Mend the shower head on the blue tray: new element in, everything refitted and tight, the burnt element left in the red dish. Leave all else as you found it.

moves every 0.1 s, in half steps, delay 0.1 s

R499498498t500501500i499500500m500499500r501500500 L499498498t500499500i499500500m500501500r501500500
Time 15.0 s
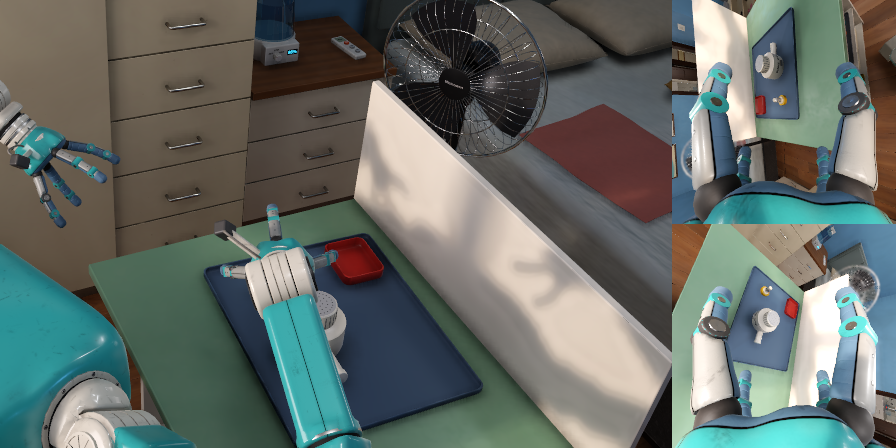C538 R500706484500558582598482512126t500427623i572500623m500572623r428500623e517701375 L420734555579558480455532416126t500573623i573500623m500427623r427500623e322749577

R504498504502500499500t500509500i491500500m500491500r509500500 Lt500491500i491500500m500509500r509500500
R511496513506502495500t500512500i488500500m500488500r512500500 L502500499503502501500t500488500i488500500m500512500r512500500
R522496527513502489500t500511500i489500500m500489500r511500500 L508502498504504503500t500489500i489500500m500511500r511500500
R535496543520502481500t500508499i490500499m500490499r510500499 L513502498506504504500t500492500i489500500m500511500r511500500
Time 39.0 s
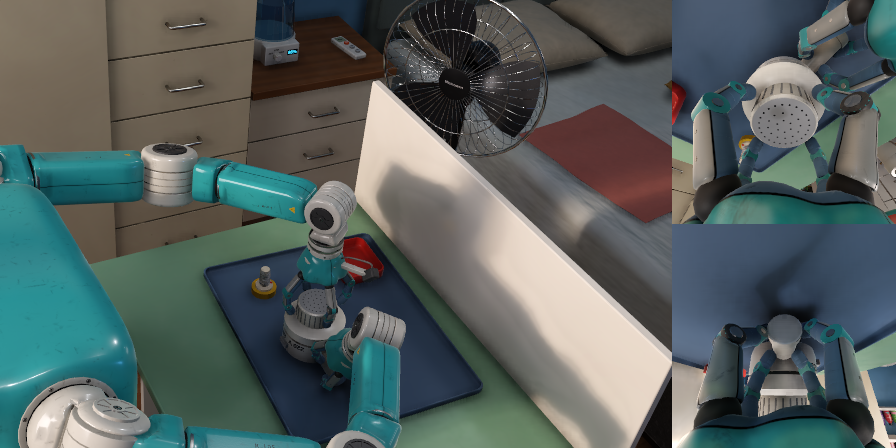C538 R528796523477586546409464522032t500477623i525500623m500522622r478500622e527745428 L521775543501600500538499408080t500547623i547500623m500453623r453500623e452731566

Lt500488500i488500500m500512500r513500500
Lt500488500i488500500m500512500
L498498501t500497500i495500500m500505500r505500500
Lt500490498i482500496m500516497r515500497
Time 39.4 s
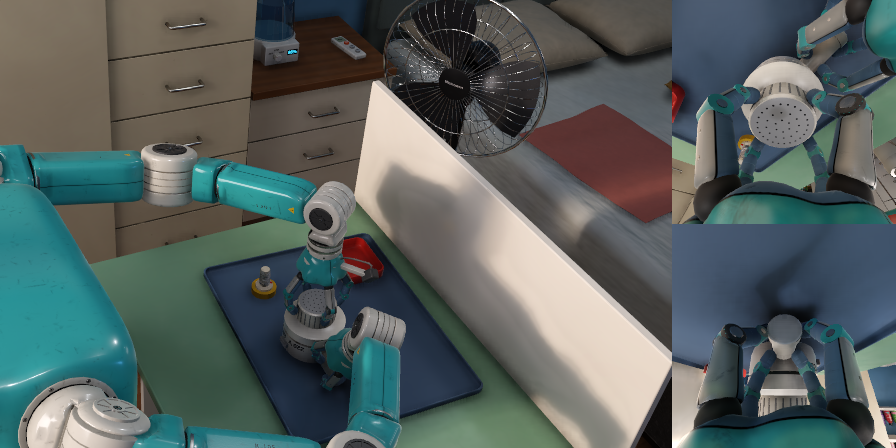C538 R528796523477586546409464522032t500477623i525500623m500522622r478500622e527745428 L520775542502600500539499408066t500539623i541500623m500460623r461500623e452731566

L497498499500496500500t500478493i467500488m500531489r529500489
L497498499500478500500t500471489i459500481m500539482r537500483
L497498499500454500500i460500482m500538483r536500484
L497498499500426500500
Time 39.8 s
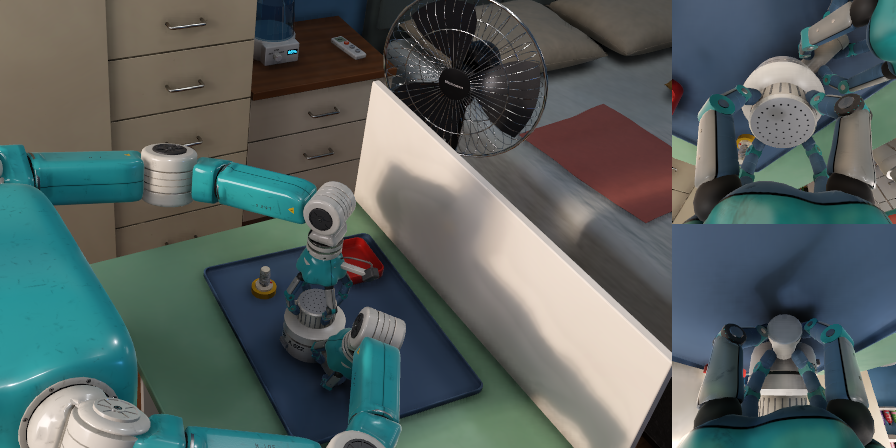C538 R528796523477586546409464522032t500477623i525500623m500522622r478500622e527745428 L520776542502600500545499411062t500538623i540500623m500462623r464500622e452731566

L497496499500404500500t500473490
L498496501500396500500e500514496
L498496501501394502500
L498496501501392502500
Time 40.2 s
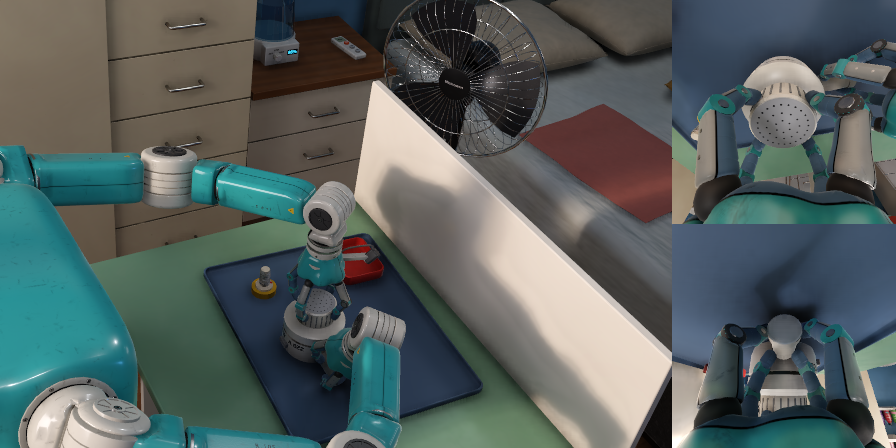C538 R528796523477586546409464522032t500477623i525500623m500522622r478500622e527745428 L520776542502600500589498455062t500538623i539500623m500462623r464500622e451733566

L497496499500392500500
Rt500521490i472500485m500474485r526500485 L496496500500394500500
L496496500501392502500
L497496499501392502500
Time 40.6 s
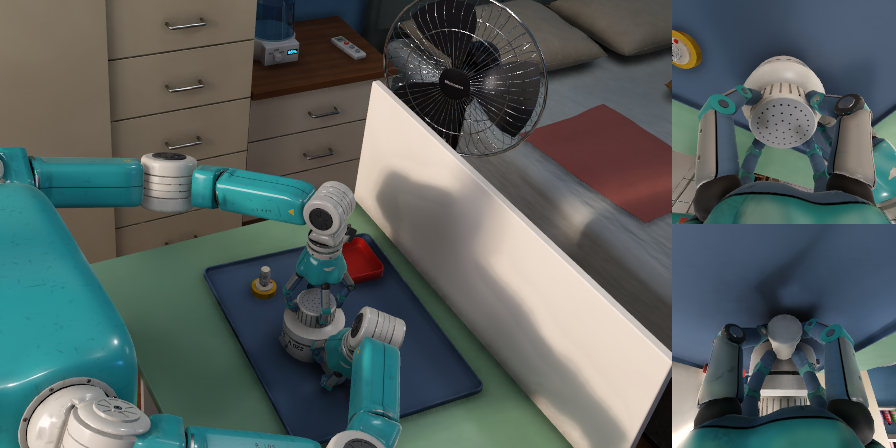C538 R528796524477586546409464522032t500477623i525500623m500522622r478500622e527745428 L520775542502600500595498532062t500538623i539500622m500462623r464500622e452735565

L497496499500392500500e500516491
L496496500500392500500
L496496500498392501500
Rt500520490 L497496499499394503500
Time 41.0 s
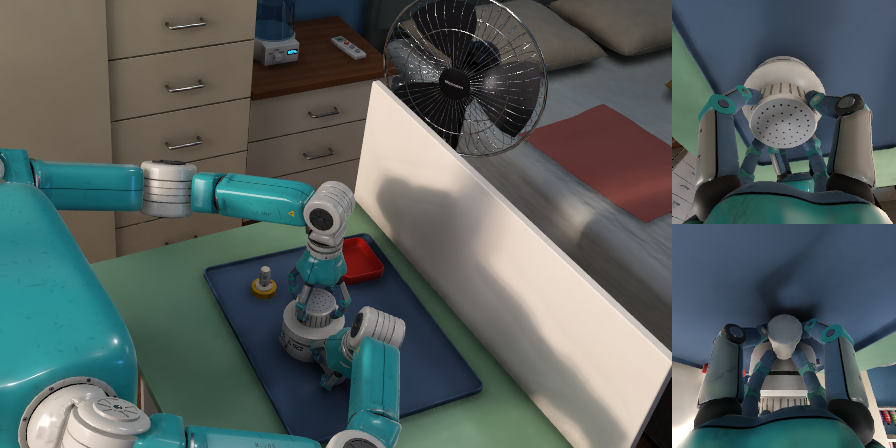C538 R528796524477586546409464522032t500477623i525500623m500522622r478500622e527744428 L520775543502600500543499590062t500538623i539500623m500462623r464500622e452737563

L496496497499392503500
L496496497500392500500e502504499
L496496497500396500500
L496496497498410501500
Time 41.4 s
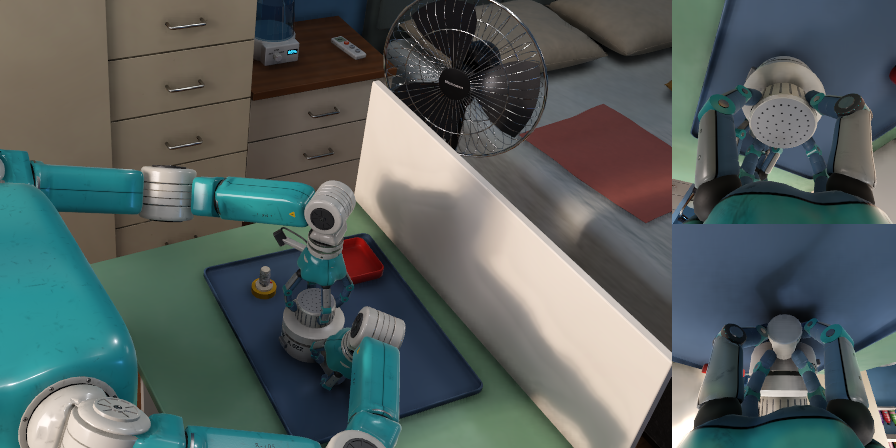C538 R528796524477586546409464522032t500477623i525500623m500522622r478500622e527745428 L520775543502600500456501590062t500538623i539500622m500462623r464500622e452739562

L496496497498432501500i461501483m501538483r535501484
L498494496500460500500i461501483m501537483r535501484
L498492496i461501483m501537483r535501484
L498490496i461501483m501537483r535501484
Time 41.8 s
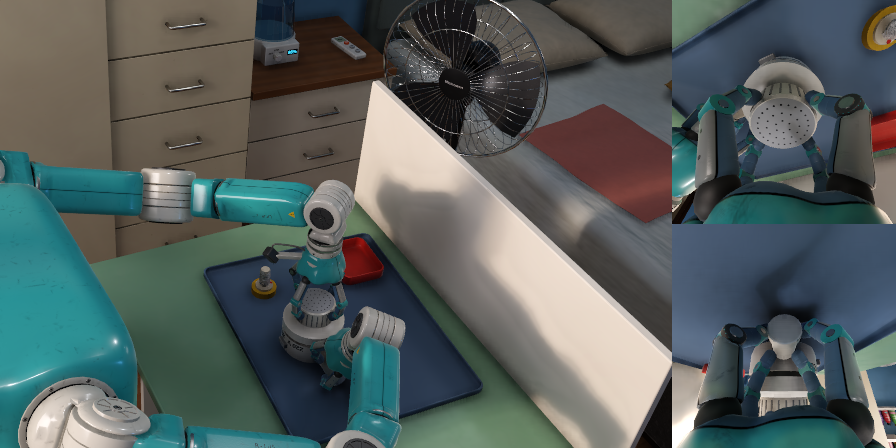C538 R528796523477586546409464522032t500477623i525500623m500522622r478500622e527745428 L520775543502600500424501565062t500538623i539500623m500462623r464500622e452739562

Li461501483m502537484r535501485
Li461501483m502537483r535501484
L499494498i461501483m502537483r535501484
Li461501483m502537483r535501484
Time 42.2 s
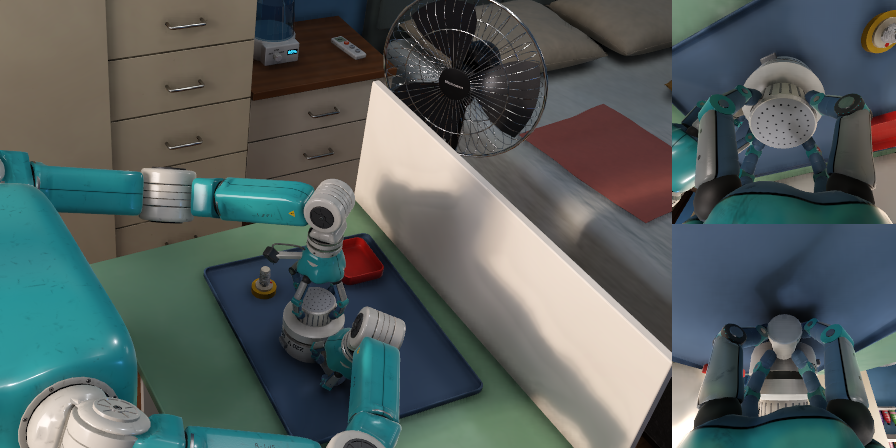C538 R528796523477586546409464522032t500477623i525500623m500522622r478500622e527745428 L520774543502600500423501564062t500538623i539500623m500462623r464500622e452739562

Li461501483m502537483r535501485
L496494497i461501483m502537483r535501485
L496484497i461501483m502537483r535501485
L497468499i461501483m502537483r535501484
L498444501i461501483m502537483r535501485
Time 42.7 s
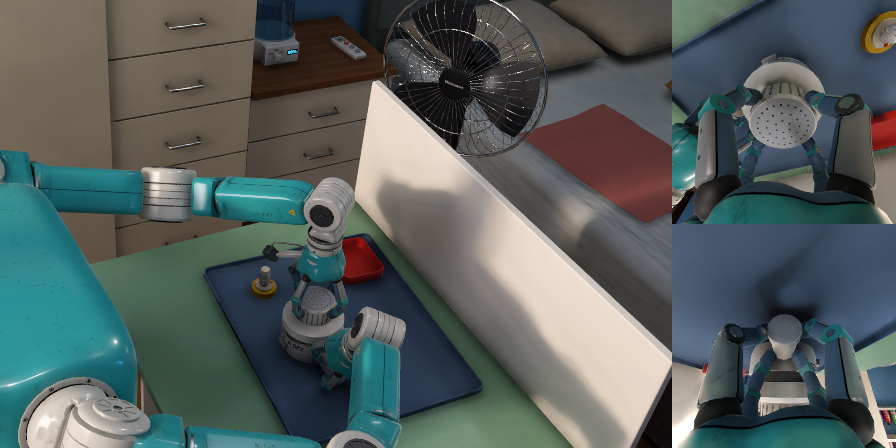C538 R528796523477586546409464522032t500477623i525500623m500522622r478500622e527745428 L520773542502600500424501565062t500538623i539500623m500462623r464500622e452738562

L490430498500504500500i461501483m502537483r535501485
L456448488500520500500i461501483m502537483r535501485e488490535
L420480482500538500500i461501483m502537483r535501485e467514568
L396508480500546500500i461501483m502537483r535501485e454518583
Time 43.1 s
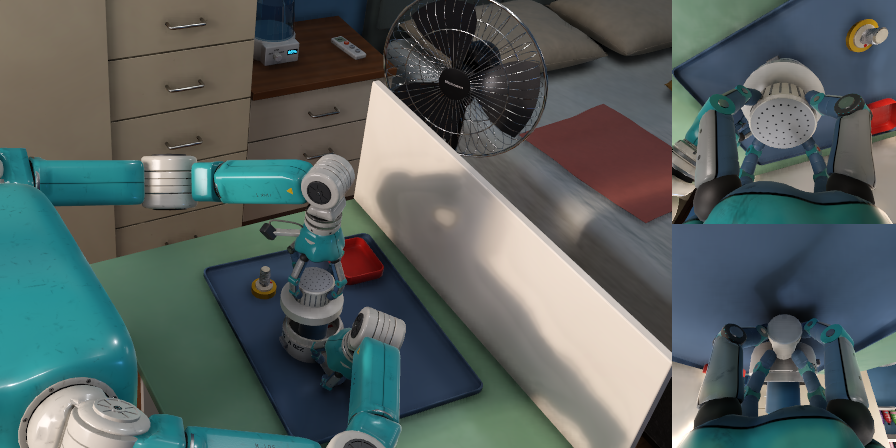C538 R528796523477586546409464522032t500477623i525500623m500522622r478500622e527745428 L516761541502600500428501570062t500538623i539500623m500462623r464500622e451734565

L392518476500548500500i461501483m502537483r535501485e451508580
L389524475500548500500i461501483m502537483r535501485e453492572
L389526475499548503500i461501483m502537483r535501485e454478565
L395530476499546503500i461501483m503537483r535502485e457470557
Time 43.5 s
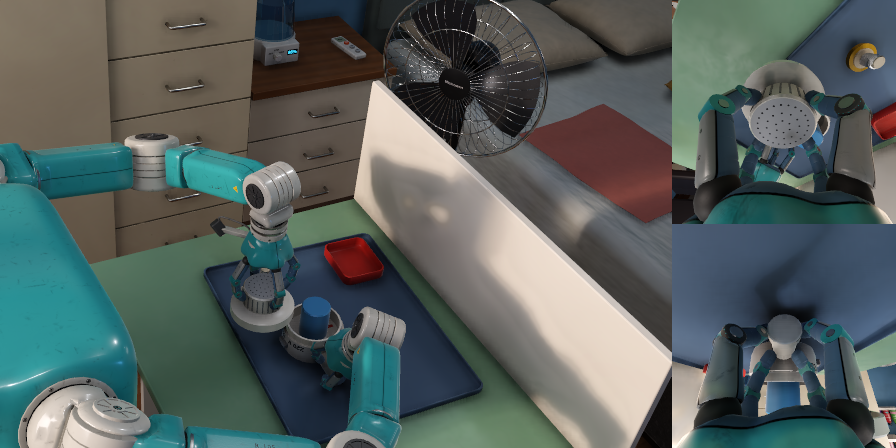C538 R528796523477586546409464522032t500477623i525500623m500522622r478500622e527745428 L494765536503600501456501590062t500538623i539500623m500462623r464500622e442735582

L403538477498544501500i461502483m503537483r535502485e463482543
L427556483498532501500i461502483m503537483r535502485e472514525
L454574489501520502500i461502483m503537483r535502485
L479576495i461502483m503537483r535502485
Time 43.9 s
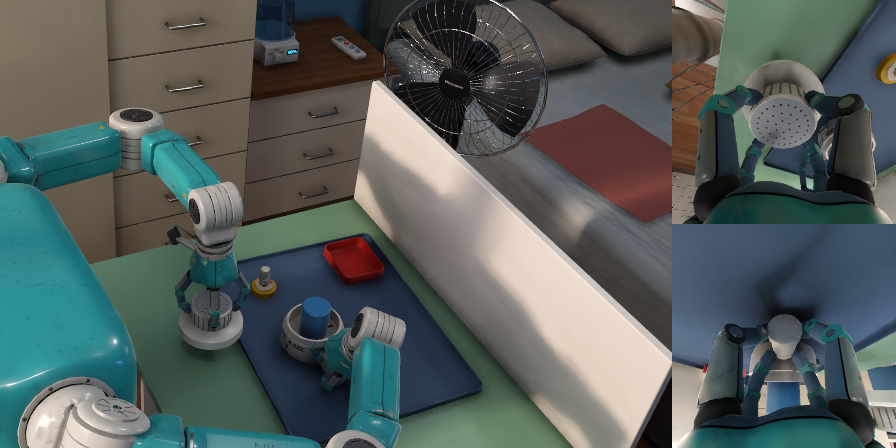C538 R528796523477586546409464522032t500477623i525500623m500522622r478500622e527745428 L474775532502600500485501599062t500538623i539500623m500462623r464500622e434733592

L494564496i461502483m503537483r535502485
L499540498i461502483m503537483r535502485
L499518498i461502483m503537483r535502485
Li461502483m503537483r535502485
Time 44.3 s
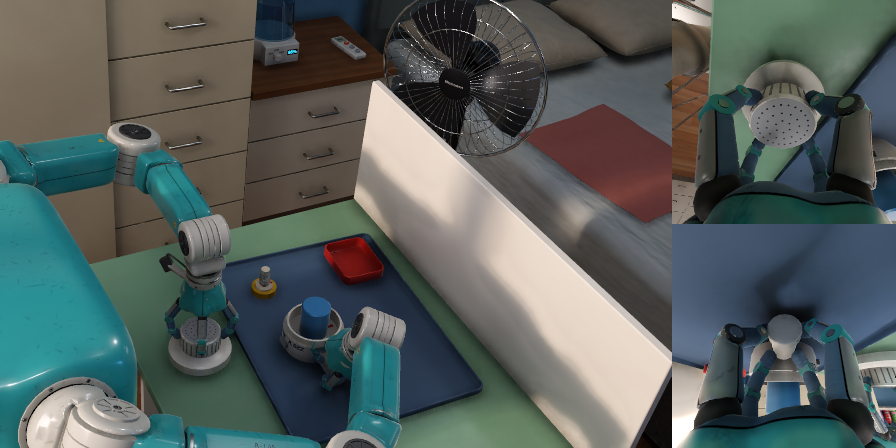C538 R528796523477586546409464522032t500477623i525500623m500522622r478500622e527745428 L471789531501600500489500599062t500538623i539500623m500462623r464500622e432741592

Li461502483m503537483r535502485
Li461502483m503537483r535502485
Li461502483m503537483r535502485
Lt500479493i469502489m502529489r528502490
Lt500493498i489501498m501511498r510501498
L500496500t500501500i501500500m500499500r499500500
Lt500502500i502500500m500498500r498500500
L498494501t500503500i503500500m500497500r497500500
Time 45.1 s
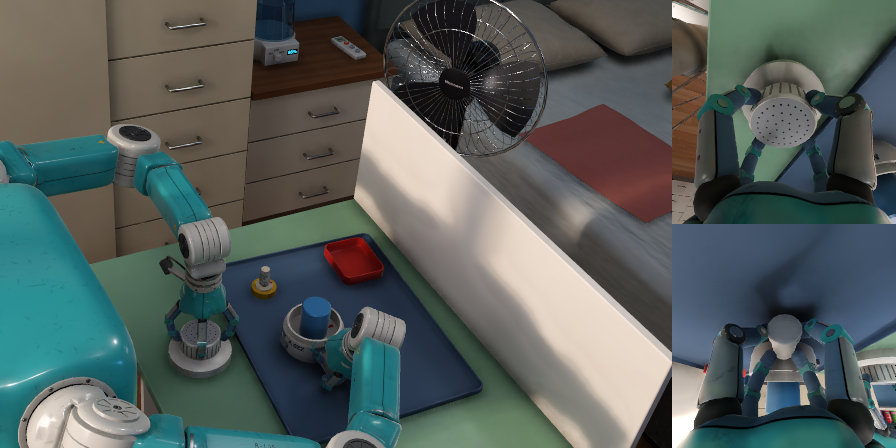C538 R528796523477586546409464522032t500477623i525500623m500522622r478500622e527745428 L471789531501600500489500599065t500539622i541500623m500461623r463500623e432741591

L498484501t500504500i503500500m500497500r497500500
L500472500499502498500t500506500i506500500m500494500r492500500
L504450500499504498500i504500500
L518436505501508497500
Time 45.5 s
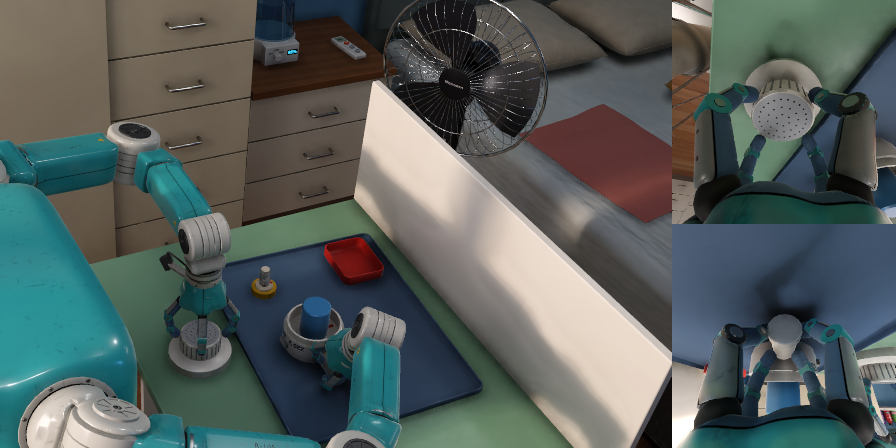C538 R528796523477586546409464522032t500477623i525500623m500522622r478500622e527745428 L471787532502600500489500599073t500544623i544500623m500457623r459500623e432739592

L550446511502524490500
L580466518503542483500
L598478523505550479500
L601480524509552478500r500500501
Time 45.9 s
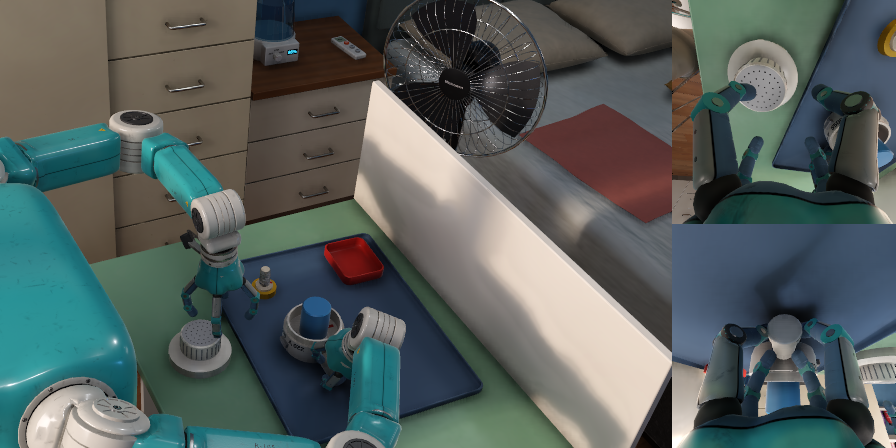C538 R528796523477586546409464523032t500477623i525500623m500522622r478500622e527745428 L482776534509600500507499600079t500546623i547500623m500454623r453500623e434732591

L600480522512552479500
L600482522512550479500
L594484523513546480500
L586482520513544482500
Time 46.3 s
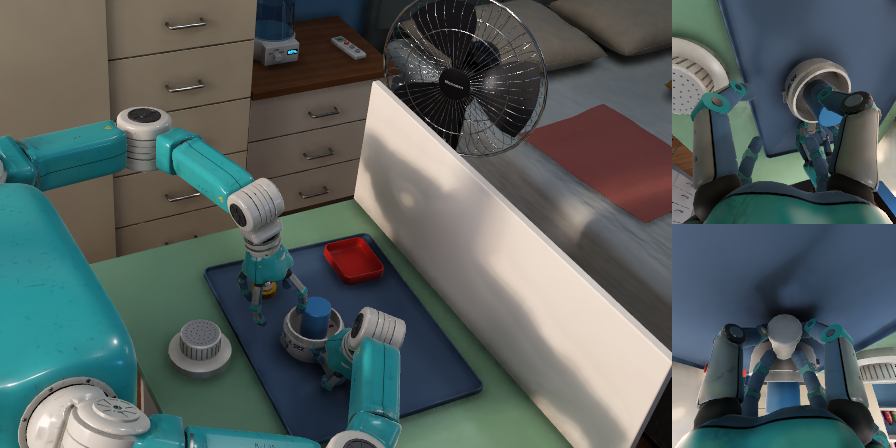C538 R528796523477586546409464523032t500477623i525500623m500522622r478500622e527745428 L504772539524597501542488590079t500547623i547500623m500454623r453500623e439728587

L563486514511534486500
L538490508508520489500
L518494505504510494500
hold
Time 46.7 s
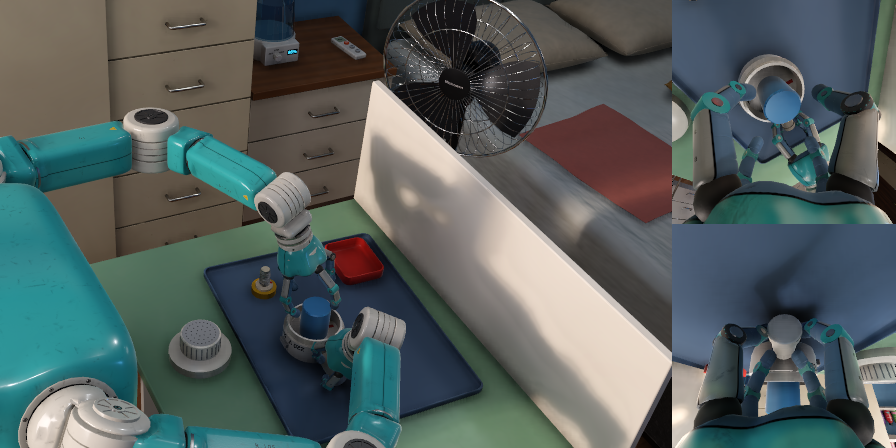C538 R528796523477586546409464523032t500477623i525500623m500522622r478500622e527745428 L519769542535594502561476575079t500547623i547500623m500454623r453500623e442726583

hold
hold
hold
L499508498t500498500i497500500m500503500r503500499
L501520497t500492500i489500500m500511500r511500499
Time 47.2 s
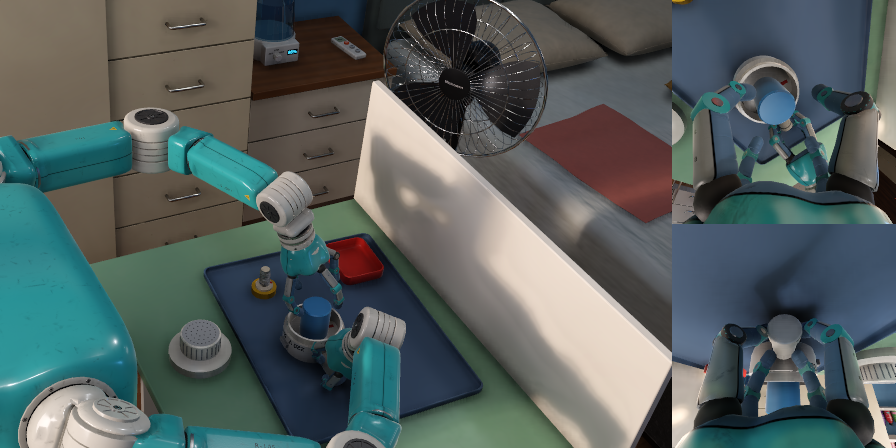C538 R528796523477586546409464523032t500477623i525500623m500522622r478500622e527745428 L520769543536593502562475574079t500546623i547500623m500454623r453500623e442726583

L498532496t500497500i496500500m500504500r503500499
L499540498t500491500i488500499m500512499r512500499
L499534498t500502500i503500500m500496500r497500500
L499522498r496500501
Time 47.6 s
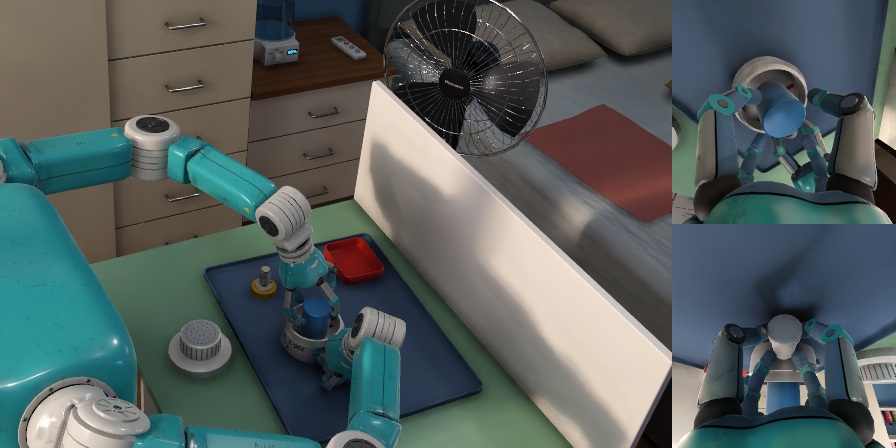C538 R528796523477586546409464523032t500477623i525500623m500522622r478500622e527745428 L520777542535593502562475574064t500539623i538500622m500463623r462500622e442730583

L497510499
hold
hold
hold
L500498500t500492500i491500500m500509500r509500499
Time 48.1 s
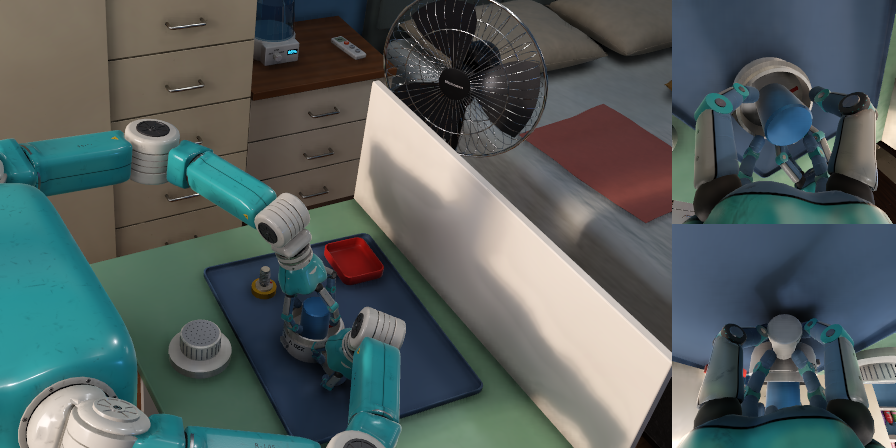C538 R528796523477586546409464523032t500477623i525500623m500522622r478500622e527745428 L520779542536593502562475574074t500543623i543500623m500456623r456500623e442732583

L500500500t500488500i488500500m500512500r512500499
Lt500488500i488500500m500512500r512500500
Lt500489500i488500500m500512500r512500500
Lt500498500i497500500m500504500r503500500
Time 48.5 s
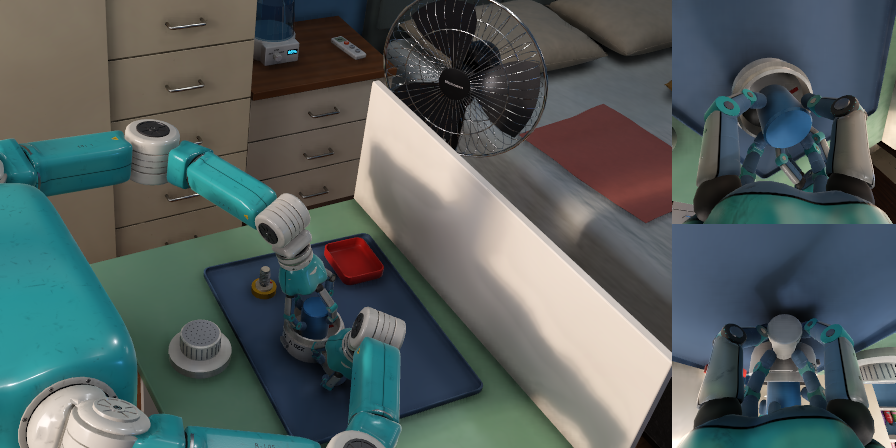C538 R528796523477586546409464523032t500477623i525500623m500522622r478500622e527745428 L520780542536593502562475574052t500532623i533500623m500467623r467500623e442732583

Lt500489496i483500494m500517494r517500494
Lt500478490i469500484m500531485r531500485
L497496499t500473487i462500478m500537479r537500479
L498486501
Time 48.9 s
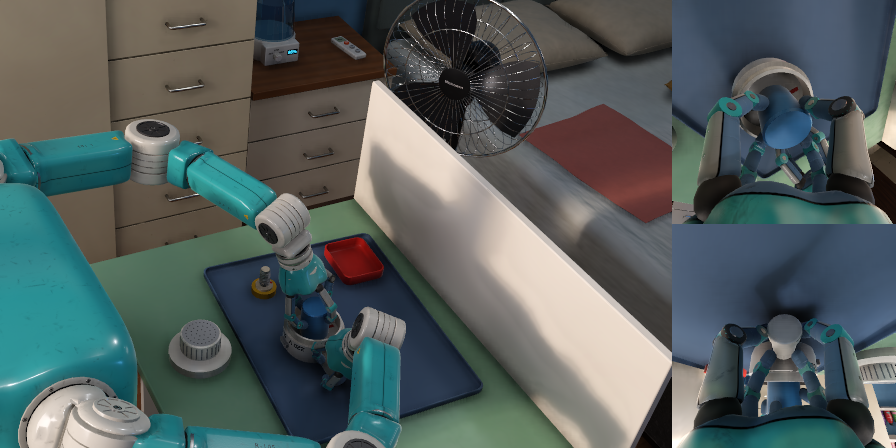C538 R528796523477586546409464523032t500477623i525500623m500522622r478500622e527745428 L520780542536593502562475574047t500530622i530500622m500469623r469500622e442732583

L500470500t500475488i464500480
L500446500
L499430503r535500481
L499434525501496502500
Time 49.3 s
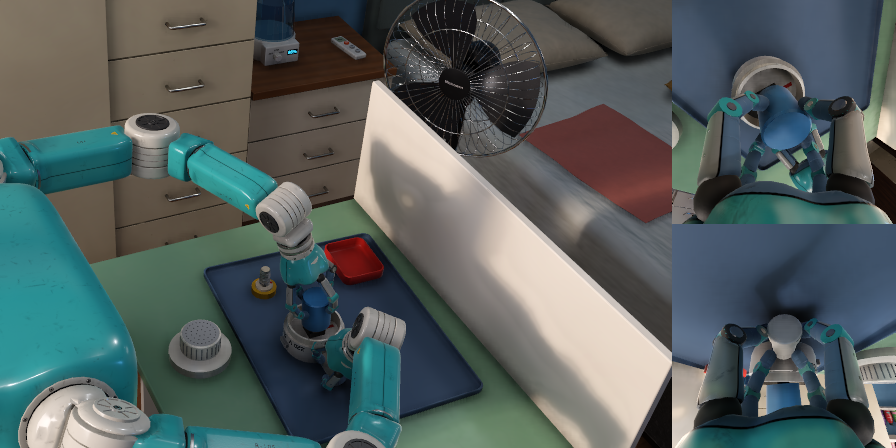C538 R528796523477586546409464523032t500477623i525500623m500522622r478500622e527745428 L520772542536593502562475574046t500529622i530500622m500469622r470500622e442729583

L499454547500490504500
L499488574498484505500
L499522592498482505500
L498538599498482505500
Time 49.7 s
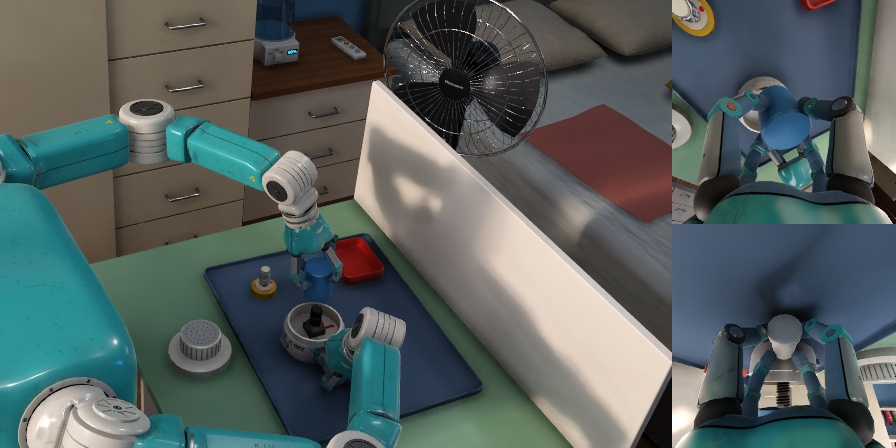C538 R528796523478586546409464523032t500477623i525500623m500522622r478500622e527745428 L520766555533594504556477580046t500529622i530500622m500469622r470500622e440724586

L500542594500482504500
L500556572500486504500
L497570548502490504500
L498568523
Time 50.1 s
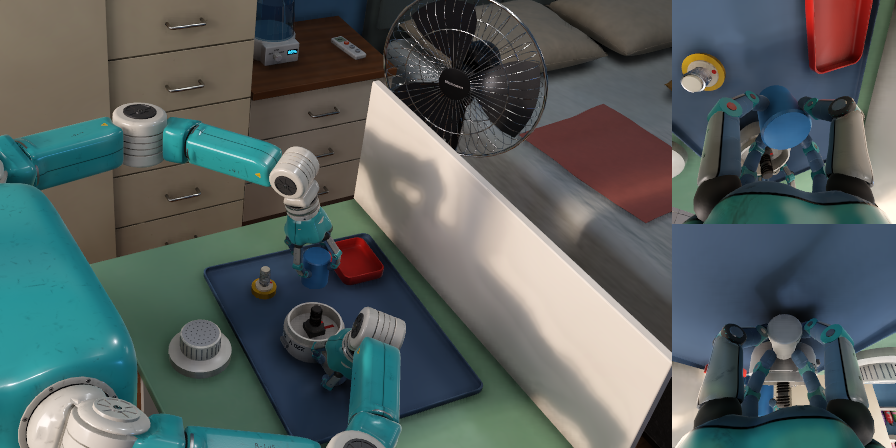C538 R528796523478586546409464523032t500477623i525500623m500522622r478500622e527745428 L520777573528596507547480586046t500529622i530500622m500469622r470500622e436728590

L498558505
L499536498
L499514498
hold
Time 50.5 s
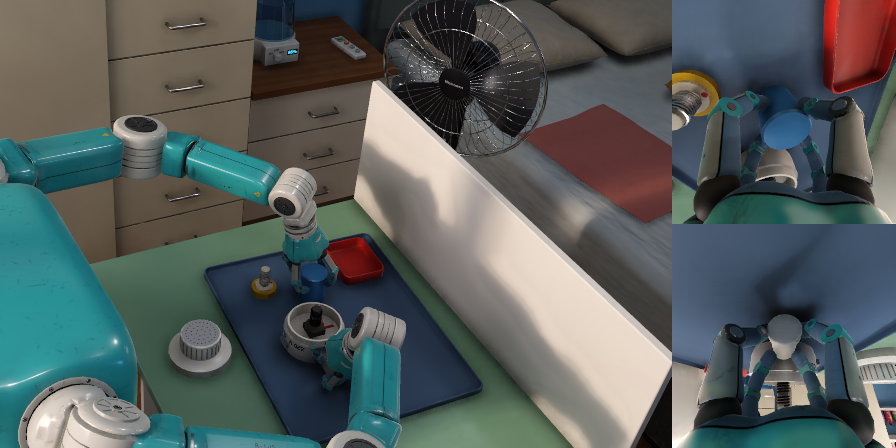C538 R528796523478586546409464523032t500477623i525500623m500522622r478500622e527745428 L520788575528596508546479586046t500529622i530500622m500469622r470500622e435735590

L497500499
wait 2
Lt500487496i480500493m500520493r520500493
L499498498t500501500i499500500m500501500r501500500
Lt500501500i501500500m500499500r499500500
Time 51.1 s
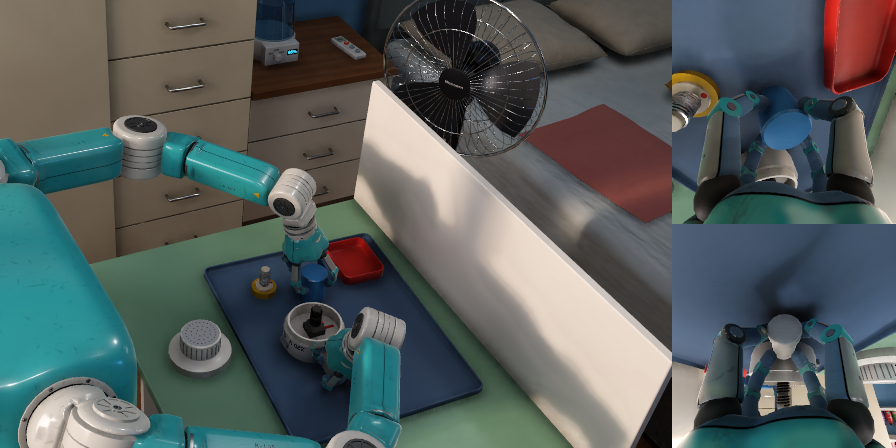C538 R528796523478586546409464523032t500477623i525500623m500522622r478500622e527745428 L520788575528596508546479586047t500529622i530500622m500469622r470500622e435735590

Lt500502500i502500500m500498500r498500500
L499488498t500502500i503500500m500497500r497500500
L499474498500502500500t500506500i506500500m500493500r494500500
L500452491504514498500t500507500i506500500r494500500
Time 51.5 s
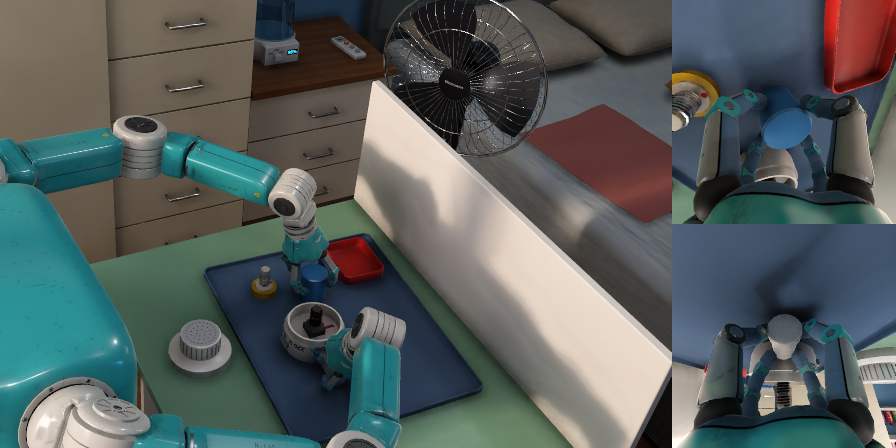C538 R528796523478586546409464523032t500477623i525500623m500522622r478500622e527745428 L520788575528596508546479586053t500533622i533500623m500467623r467500622e435735590

L499440480507530496500i505500500
L498450465515552495500
L497472454521570494500t500501501r498500501
L498482447526578494500
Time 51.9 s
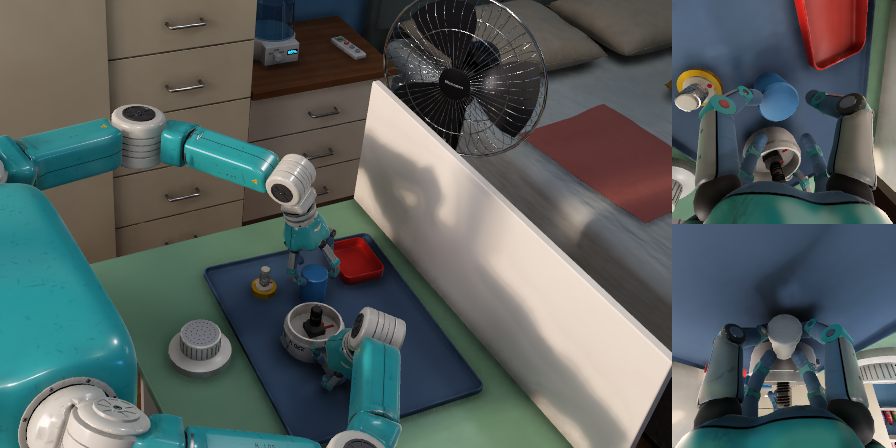C538 R528796523478586546409464523032t500477623i525500623m500522622r478500622e527745428 L520778570532594507564473572065t500539622i539500623m500461623r462500622e435729591

L497482445528580493500
L498482447530580492500
L498482447531578491500
L497484445534578492500
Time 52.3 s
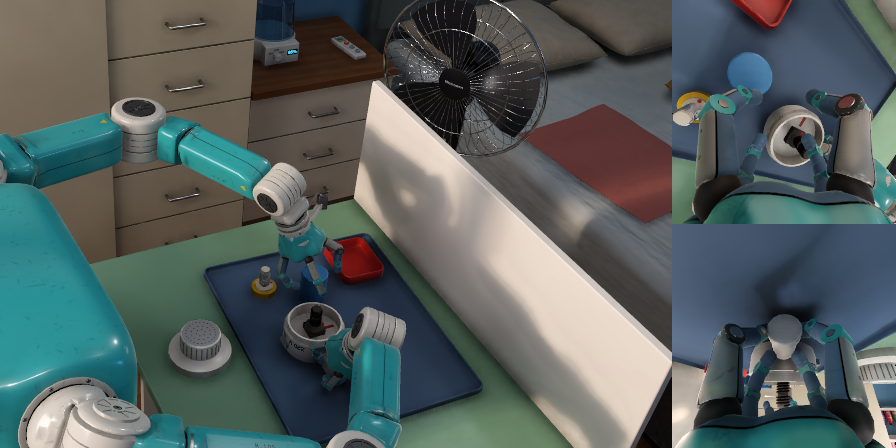C538 R528796523478586546409464523032t500477623i525500623m500522622r478500622e527745428 L520774558542591505590458511066t500540623i539500623m500461623r460500623e435726591

L498482447534576492500
L497484450534572492500
L497486454534566492500
L498488465526548494500
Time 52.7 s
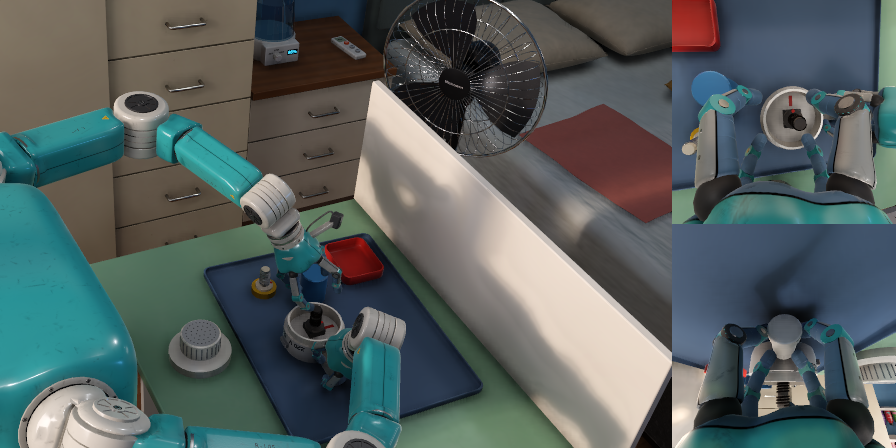C538 R528796523478586546409464523032t500477623i525500623m500522622r478500622e527745428 L520772548549587504580457457066t500539623i539500623m500461623r460500623e437723590

L498490479516530496500
L497494490508514498500
hold
hold
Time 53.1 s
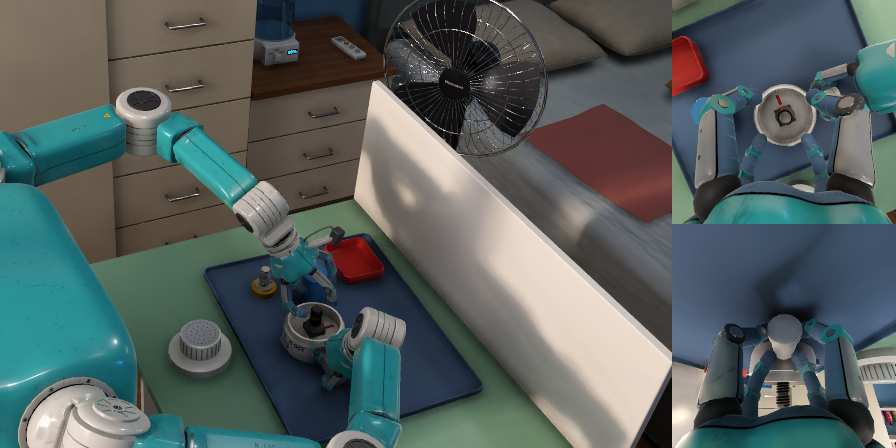C538 R528796523478586546409464523032t500477623i525500623m500522622r478500622e527745428 L520770543552585503564463433066t500539623i539500623m500461623r460500623e438720588

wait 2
L499508498t500491500i492500501m500508501r509500500
L500518496t500496499i496500500m500503500r504500499
L500530496t500488497i482500496m500517496r518500496
L499536498t500495500i495500500m500505500r505500500
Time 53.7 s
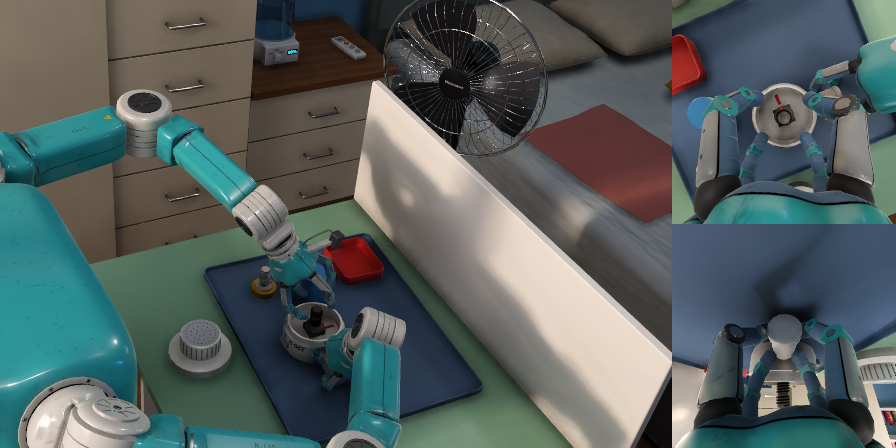C538 R528796523478586546409464523032t500477623i525500623m500522622r478500622e527745428 L520773542553585503564463433056t500534623i535500623m500465623r465500623e438723588

L497532499t500497501i496500501m500504501r504500501
L499520498t500500501i502500501r499500501
L499508498t500490497i484500495m500515495r515500495
Lt500498500i499500500m500502500r502500500
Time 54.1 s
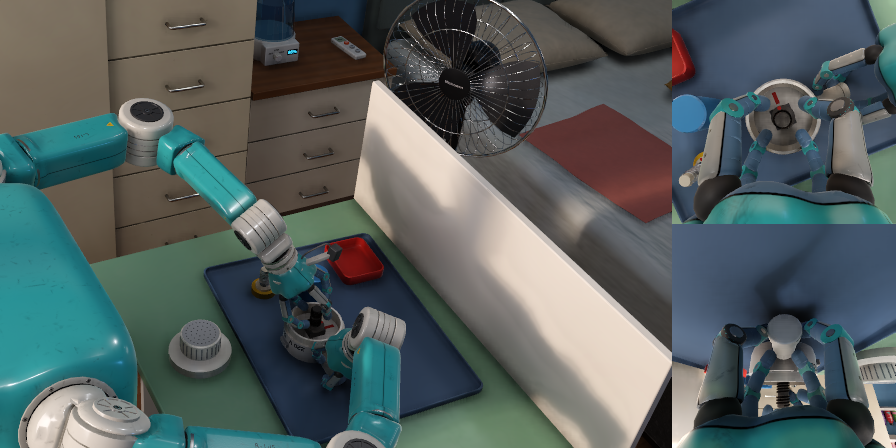C538 R528796523478586546409464523032t500477623i525500623m500522622r478500622e527745428 L520779542552585503564463433046t500530623i529500623m500470623r471500623e438726588

Lt500494498i491500497m500510497r509500497
Lt500504501i506500502m500494502r494500502
Lt500499502i499500502m500501502r500500502
L500498500t500492502i493500502m500508502r507500502
L500500500t500490501i490500501
